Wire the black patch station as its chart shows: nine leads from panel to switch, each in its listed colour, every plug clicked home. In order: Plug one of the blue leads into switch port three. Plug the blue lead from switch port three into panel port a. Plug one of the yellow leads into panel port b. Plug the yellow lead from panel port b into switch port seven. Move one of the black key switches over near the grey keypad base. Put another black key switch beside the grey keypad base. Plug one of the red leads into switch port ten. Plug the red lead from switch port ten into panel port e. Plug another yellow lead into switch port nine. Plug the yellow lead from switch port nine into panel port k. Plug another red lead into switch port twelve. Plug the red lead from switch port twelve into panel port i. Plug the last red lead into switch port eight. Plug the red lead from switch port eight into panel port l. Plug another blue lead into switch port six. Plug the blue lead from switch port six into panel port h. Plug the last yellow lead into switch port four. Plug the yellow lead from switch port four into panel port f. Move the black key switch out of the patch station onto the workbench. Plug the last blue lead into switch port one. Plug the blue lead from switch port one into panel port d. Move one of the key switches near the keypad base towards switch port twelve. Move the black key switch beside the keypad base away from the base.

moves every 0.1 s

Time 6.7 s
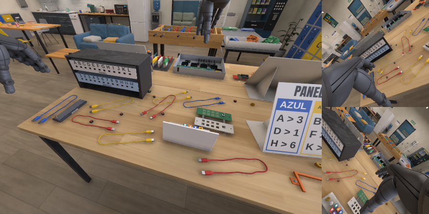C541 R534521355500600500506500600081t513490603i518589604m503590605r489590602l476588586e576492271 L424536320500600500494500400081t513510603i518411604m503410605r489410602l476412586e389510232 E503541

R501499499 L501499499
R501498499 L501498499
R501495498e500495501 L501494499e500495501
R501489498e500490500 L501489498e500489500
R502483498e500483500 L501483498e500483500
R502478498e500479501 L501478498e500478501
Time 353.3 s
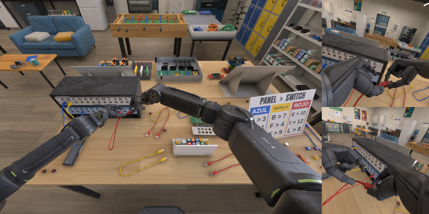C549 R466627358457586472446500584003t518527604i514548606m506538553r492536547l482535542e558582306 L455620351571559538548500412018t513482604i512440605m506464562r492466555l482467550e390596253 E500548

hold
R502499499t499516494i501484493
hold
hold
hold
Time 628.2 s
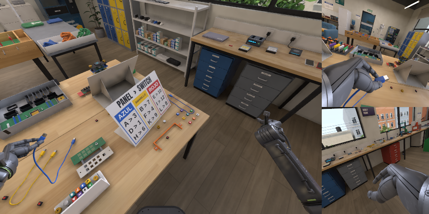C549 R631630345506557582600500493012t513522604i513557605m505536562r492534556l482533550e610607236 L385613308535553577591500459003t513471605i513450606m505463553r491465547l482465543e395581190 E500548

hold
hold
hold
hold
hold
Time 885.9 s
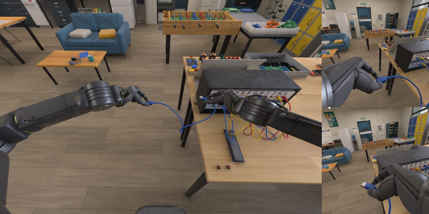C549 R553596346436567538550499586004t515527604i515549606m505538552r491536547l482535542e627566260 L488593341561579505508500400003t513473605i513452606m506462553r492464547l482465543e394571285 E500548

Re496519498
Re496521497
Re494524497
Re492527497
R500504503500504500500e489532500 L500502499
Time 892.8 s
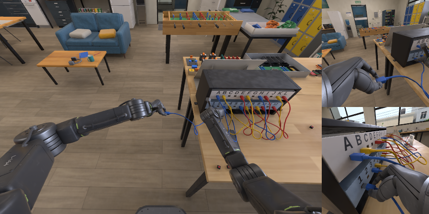C549 R587651380501569573600500499004t513526604i514548605m505538552r491536547l482535542e574617273 L508623352559581502503500400003t513473604i513452606m506462553r492464547l482465543e415588294 E500548

R499499504
hold
hold
hold
hold
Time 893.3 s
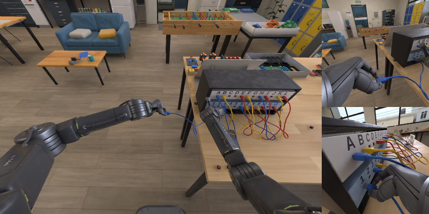C549 R587650380501569573600500499004t513526604i514548605m505538552r491536547l482535542e574616274 L508623352559581502503500400003t513473604i513452606m506462553r492464547l482465543e415588293 E500548

hold
R500500500t502514496i502488496l500500501
R500500501t502522492i503481491m500500501
R499500502t503524491i504478490
Ri503477489
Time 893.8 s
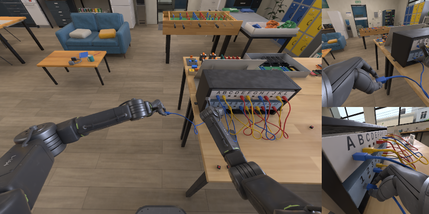C549 R587651381501569573600500499003t512528604i514548605m505538553r491536547l481535543e574616274 L508623352559581502503500400003t513473604i513452606m506462553r492464547l482465543e415588294 E500548

R499499503
R499499503
R499500504i504477488m500500499
hold
hold
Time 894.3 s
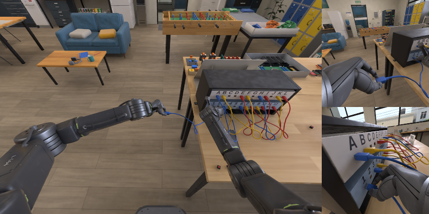C549 R586651382501569573600500498003t512528604i513548605m505538552r491536547l481535543e573616276 L508623352559581502503500400003t513473604i513452606m506462553r492464547l482465543e415588294 E500548

Rt505523490i504478489
hold
hold
Rt504519492i503481491l500500499
Rt504513495i502486494
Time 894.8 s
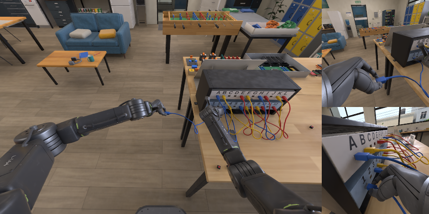C549 R586651382501569573600500498003t512528604i514549605m505538552r491536547l481535543e573616276 L508623352559581502503500400003t513473604i513452606m506462553r492464547l482465543e415588294 E500548

R499499500t503509497i501490496
Rt503507499i500493498
R500500499t503505499i500494498m500500501l501500501
R500500499t502503499i500495499m500500502r500499501
Rt502502499i501496499m500500503r500499502l501499502
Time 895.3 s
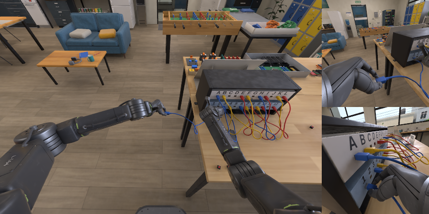C549 R586651382501569573600500499004t513526604i513549605m505537554r492536547l482535543e573616275 L508623352559581502503500400003t513473604i513452606m506462553r492464547l482465543e415588294 E500548

R500500499t501502499m500499503r500499503l501499502
R500500498t500502500i500497499m500499503r500499503l500499503
Rt500502500m500500503r500499503
Rt500502500i500498499m500500503l500499502
Rt500502500i500498500r500500502 Lt503482494
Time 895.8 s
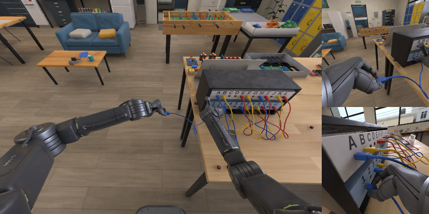C549 R587651381501569573600500499005t513525604i513549605m505537558r492534552l482533547e573616275 L508623352559581502503500400003t513473604i513452606m506462553r492464547l482465543e415588293 E500548

R500499498m500500502l501500501
Ri500498500r500500501l501500501
hold
R500499498t500501499l500500501
R500500497501499500500r500500501e504499499
R500500495501498500500m500500501
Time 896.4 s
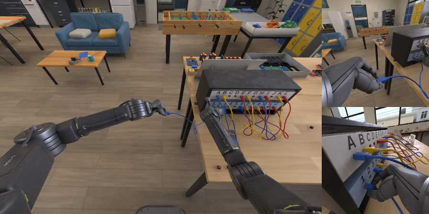C549 R587651381500568573600500499006t513525604i513549606m505537560r492534553l482533548e574616274 L508623352559581502503500400003t513473604i513452606m506462553r492464547l482465543e415588293 E500548

R500500493502497500500
R499499492503496500500t499502500
R499500490504496500500
R500500489505495500500
R500501489505495500500
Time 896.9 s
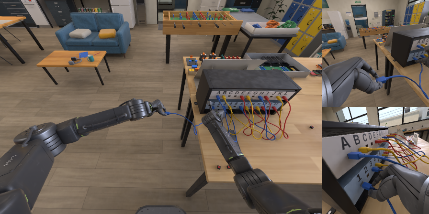C549 R586651377496564576600500505004t513526604i513549606m505537561r492534554l482533548e577618269 L508623352559581502503500400003t513473604i513452606m506462553r492464547l482465543e415588293 E500548

R500500490504495500500t500502500i500498499
hold
hold
R499500499501500500500t500504500i500497500m500500502r500499502l500500502
Rt500505500i500497501
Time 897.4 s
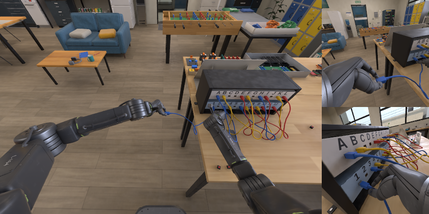C549 R586651376493562578600500509000t513529604i514546605m505537562r492534555l482533549e579619265 L508623352559581502503500400003t513473604i513452606m506462553r492464547l482465543e415588293 E500548

hold
R500499499t500505500i500501500
R501499499502498500500t500506500i500501499
R501500499504495501500t500503499i500496499
R501500501505494501500t501508497i502489496m500500499r500500499l500500499
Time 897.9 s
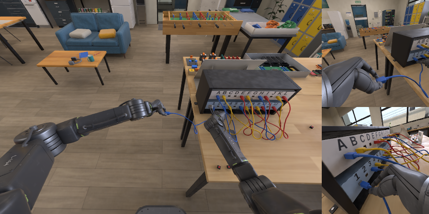C549 R586651376490560580599500512000t512530605i514546606m505537562r492533556l482533550e580619264 L508623352559581502503500400003t513473604i513452606m506462553r492464547l482465543e415588294 E500548

R501500504504495501500t502513495i503484494m500500497r500500497l500500498
R500499506t502515495i503483493l501500498
R499499508m500500497l501500498
R498499510501499500500m500500497r500500498l501500498
R497500512r500500498
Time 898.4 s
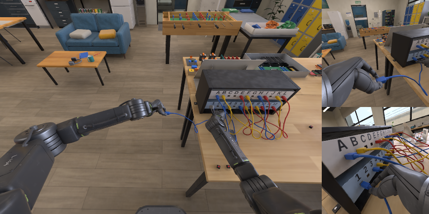C548 R586651378487558581599500515000t512531605i514545606m505537558r492533552l482533547e581619266 L508623353559581502503501400003t513473604i513452606m506462553r492464547l482465543e415588295 E500548

R496499513m500500497r500500498l500500498
R496500513r500500498l500500498
R496500514m500500498r500500498
R496500516m500500498r500500498l500500498
Rm500500498r500501498
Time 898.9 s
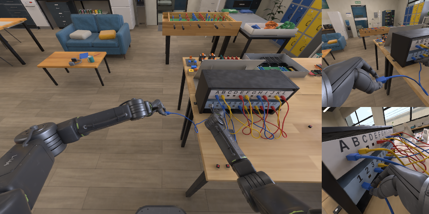C548 R586651381488558581599500515000t510530605i514544606m506537554r492533549l482533544e579618270 L508623353558581503503501400003t513473604i513452606m506462553r492464547l482465543e415588296 E500548

R499502503500500500500 B500500500
hold
Rm500501499r500501499l500501499
hold
hold
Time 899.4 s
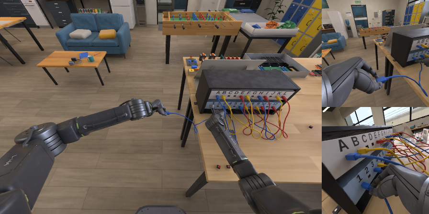C548 R587651379488558581599500515000t511530605i515544606m506538553r492535547l482534543e580619267 L508623353559581502503500400003t513473604i513452606m506462553r492464547l482465543e415588295 E500548

hold
Rr499501500l500501500
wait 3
Ri502485494
Rt503510497i501491497m500499502r500500501l500500501
Rt502501498i499503499m500500505r500499505l500499503
Rt502494500i499511500m500499508r500499504l501498504
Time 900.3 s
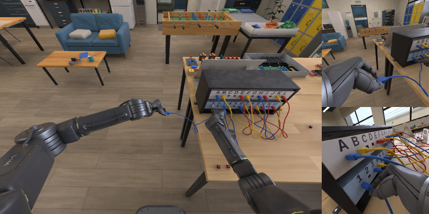C549 R587651380488558581599500515000t511528604i514545605m506537556r491535550l481535545e580619267 L508623353559581502503500400003t513473604i513452606m506462553r492464547l482465543e415588295 E500548

Rt502493499i498513499m500499507r500499506l501498505
Rt502493500i499514500
R499499499t501497500m500500502r500499503
Ri500501500l500500501
Rl500500501
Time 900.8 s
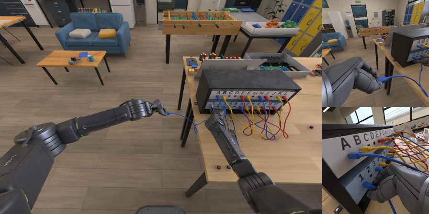C549 R586652379488558581599500515013t513522604i513558605m506536562r491533555l482533549e580619266 L508623352559581502503500400003t513473604i513452606m506462553r492464547l482465543e415588293 E500548

R500497495
R499496492
R498495488i500499500
R497493485
R492493484
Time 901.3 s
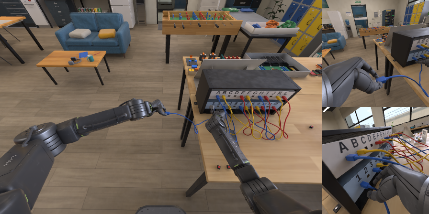C549 R586650375488558581599500515012t513522605i513557605m506536562r491533555l482533550e581620263 L508623352559581502503500400003t513473604i513452606m506462553r492464547l482465543e415588293 E500548

R486493486
R479494488
R473492490e492504497
R469488490
R468482490500499499500t500497500i500504500
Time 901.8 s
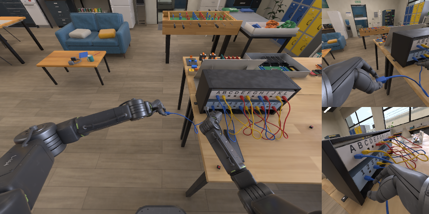C549 R575646371488558581599500515012t513522605i513557605m506536562r491533555l482533550e579622259 L508623352559581502503500400003t513473604i513452606m506462553r492464547l482465543e415588293 E500548

R473477488499492499500
R480474485499483500500 L501499499500501500500
R484470482498475500500 L510499501500505500500
R484467480498471500500e548483485 L521499503500510499500
R483465479498468499500e554476488 L533500507500516499500
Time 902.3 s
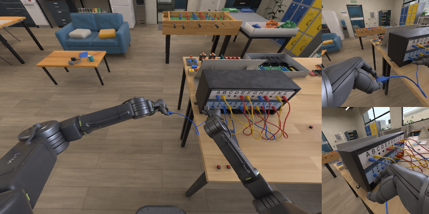C549 R566634364466560572590500543017t513519605i513560605m506537562r491533555l482533550e587620254 L513624353559581497496500400003t513473604i513452606m506462553r492464547l482465543e417588295 E500548

R482465479498467499500e555469492 L541500509500520499500
R482466479499468499500e551466496 L547499511500524499500
R483468481499471499500e545464499 L550498512500525498500
R485472483499475499500 L547498511500524498500
R487476485499478499500 L541497510500521498500
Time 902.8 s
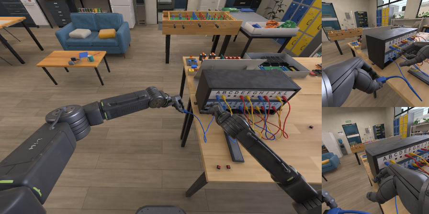C549 R557621355440562550564500577017t513519605i513560605m506537562r491533555l482533550e607607251 L533624357555580476461499408003t513473604i513452606m506462553r492464547l482465543e434580305 E500548

R490479488499481500500 L534498508500517498500
R491483490499485500500 L526498505500513499500
R494488493500490500500 L516499502500508499500
R496494496500495500500
hold
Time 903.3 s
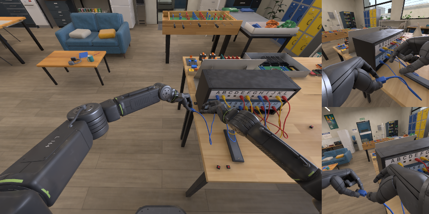C549 R554616352433563539550500586017t513519605i513560605m506537562r491533555l482533550e615598252 L541624359552579467447500415003t513473604i513452606m506462553r492464547l482465543e447580307 E500548

R499498499
hold
hold
hold
hold
R498499499
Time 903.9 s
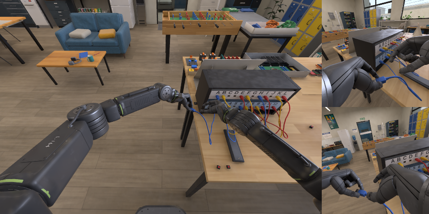C549 R554616352433563539550500587017t513519605i513560605m506537562r491533555l482533550e615598252 L542624359552579468447500415003t513473604i513452606m506462553r492464547l482465543e448580307 E500548

hold
hold
hold
hold
R491504502498501496500
R483509506496503492500
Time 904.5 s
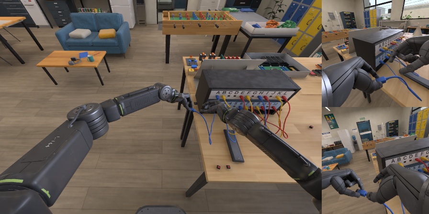C549 R554616352433564539550500586017t513519605i513560605m506537562r491533555l482533550e614598253 L542624359552579468447500415003t513473604i513452606m506462553r492464547l482465543e448580307 E500548

R476514509494504490500
R476515509495503491500
R481515507496502494500
R487512504
R493508501 L500498498
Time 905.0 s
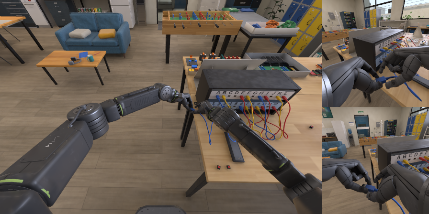C549 R546623356442573536554500584017t513519605i513560605m506537562r491533555l482533550e605605261 L542624359552579468447500415003t513473604i513452606m506462553r492464547l482465543e448580306 E500548

hold
hold
Rt500504500i500498500
Rt500506500i500496500
hold
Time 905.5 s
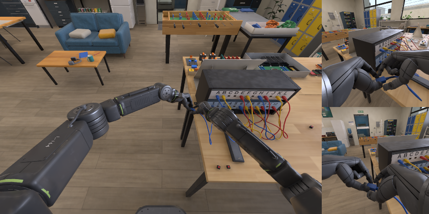C549 R545624356443573536554500584013t513522605i513559605m506537562r491533555l482533550e604606261 L542623359552579468447500415003t513473604i513452606m506462553r492464547l482465543e448580307 E500548

Rt500505500i500496500
Rt500505500i500496500
Rt500505500i500496500
Rt500506499i500496500
Rt500506499i500495500
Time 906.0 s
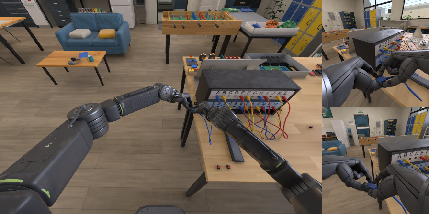C549 R545624356443573536554500584006t512527605i513554605m506537562r491533555l482533550e604606261 L542623359552579468447500415003t513473604i513452606m506462553r492464547l482465543e448580307 E500548

Rt500506500i500495500
Rt501500500i501494500
Rt501503499i501496499
Rt501508497i501492497m500500498r500501499l500500499
Rt502513495i502488495m500500497r500500497l501500498
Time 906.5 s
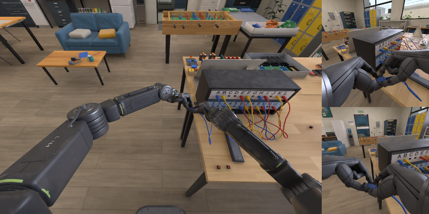C549 R545624356443573536554500584003t512528605i513552606m506537562r491534555l482533550e604606261 L542623359552579468447500415003t513473604i513452606m506462553r492464547l482465543e448580307 E500548

hold
Rt501513496i502487496m500500497r500500498l501500498
Rr500500498l501500498
Rm500500497r500500498
Rt502512496r500500498l500500498
hold
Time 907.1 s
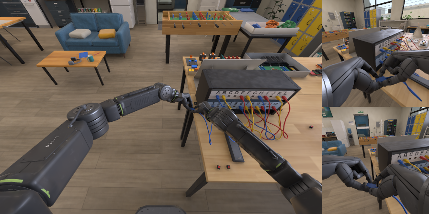C549 R545624356443573536554500584002t512530604i513552606m506537556r492533550l482533546e604606261 L542623359552579468448500415003t513473604i513452606m506462553r492464547l482465543e448580307 E500548

Rm500500498r500500498l500500498
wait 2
Rm500500498r500501498l500501499 Lt501491497i501509497
Lt500501500i500501500
Li500499500
Lt500502500i500498500
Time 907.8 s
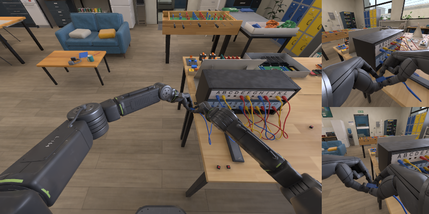C549 R545624356443573536554500584002t512530604i513552606m506537553r492534548l482534544e604606261 L542623359552579468447500415006t513475605i513451606m506462553r492464547l482465543e448580307 E500548

Lt500501500i500497500
Lt500502500i500496500
Lt500505500i499491500m500502503r500502502l500501503
Li499490500m500501503r500503503
Lt500502500i499490500m500500505r500501505l501502505
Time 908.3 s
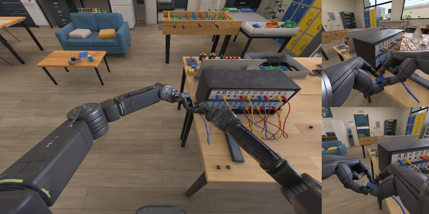C549 R545624356443573536554500584002t512530604i513552606m506537553r492534548l482534544e604606261 L542623359552579468447500415014t513480605i513443605m506463555r492466549l482466545e448580307 E500548

Lt500499500i500495500m500500503r500500504l500500503
L498498499t500498500i500501500m499500505r500500502l500500502
L496495500i500503500m499500504r500500502l500500501
L493491502m500501503l500500501
L491487503i500502500m500500502r500500502l500500501
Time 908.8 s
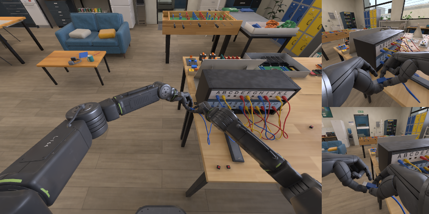C549 R545624356442573536554500584002t512530604i513552606m506537553r492534548l482534544e604606261 L540622360552579468448500415012t513478605i513443605m505464561r492466554l482466548e447580307 E500548

R502497500500501499500 L487482505r500500502l500500501
R508494501500503499500 L484476508l501501502
R517489503500505499500 L480470510m500500501l501501501
R525484505500507500500e510489502 L477466512
R533481507500510500500e512487502 L479470510
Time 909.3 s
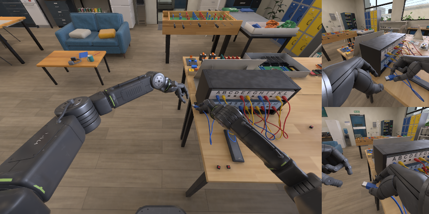C549 R552620358445574540559500581002t513530604i513552606m506537553r492534548l482534544e606604261 L533610364552579468448500415012t513478605i513444605m505464562r492466555l482467550e442575308 E500548

R539481508500513499500 L487480506
R542483508500515499500
R544487508500517499500
R545491507500519499500
R546496507500521499500
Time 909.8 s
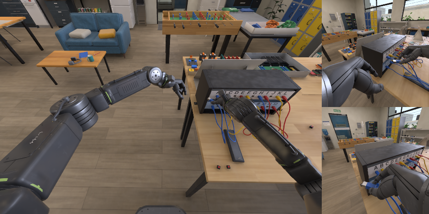C549 R571614362457574552577500564002t513530604i513552606m506537553r492534548l482534544e610600261 L531607366552579468447500415012t513478605i513444605m505464562r492466555l482467550e440573309 E500548

R546499507500523500500e499499502
R545501507500524500500e498500505
R545502507500524500500
R545504506500524499500
R543504505500524499500 L499499498
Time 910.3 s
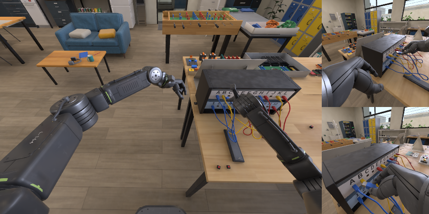C549 R593615366478574563594500533002t513530604i513552606m506537553r492534548l482534544e610600261 L531607366552579468447500415012t513478605i513444605m505464562r492466555l482467550e440573308 E500548

R541505504500524499500
R536505502500522499500e493501510
R526504503500517499500e508481514
R521504501500514500500t500512496i502486495m500501499r500501499l500501499e525455516
R519504499500512500500e528447516
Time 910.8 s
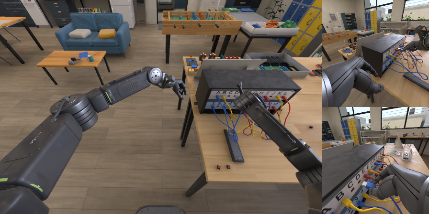C549 R607618368496574567600500506002t513530604i513551606m506537553r492535547l482535543e611595266 L531607365552579468447500415012t513478605i513444605m505464562r492466555l482467550e440573308 E500548

R519504496500511500500e521456512
R512502496
hold
hold
hold
R499499499
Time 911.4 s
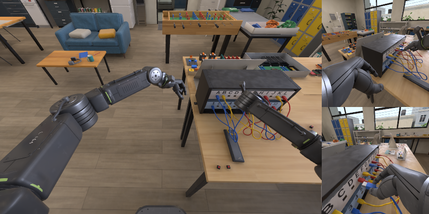C549 R611619367501574567600500498002t512530604i513551606m506538552r492535547l482535543e617584269 L531607365552579468447500415012t513478605i513444605m505464562r492466555l482467550e440573308 E500548

hold
hold
L498499498
hold
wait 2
R499504505499500500500
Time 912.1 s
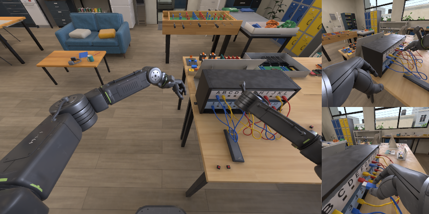C549 R611619367501574567600500498002t512530604i513551606m506538552r492535547l482535543e617584269 L531607365552579468447500415012t513478605i513444605m505464562r492466555l482467550e440573308 E500548

R499510511498500500500
R499516517497499500500
R499517519497499500500 L499500499
R500515517497499499500
R499512513498500499500
